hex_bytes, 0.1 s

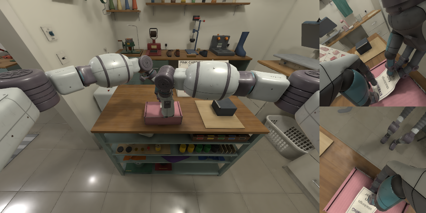R 46 435 493, -2 71 71, 4 71 -71, 0, tips 22 49 153, 29 65 153, 6 64 154. L 24 422 575, 0 100 -1, -100 0 -2, 18, tips 22 -39 153, 30 -77 155, 6 -77 154. Base. Head 0 40. Camera 1364, 0 64 77, 100 0 0

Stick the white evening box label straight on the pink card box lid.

800800800800800800FFF80080080080080080080080080080E7DE84B800800800D84800800800800800800800800800800800800800800
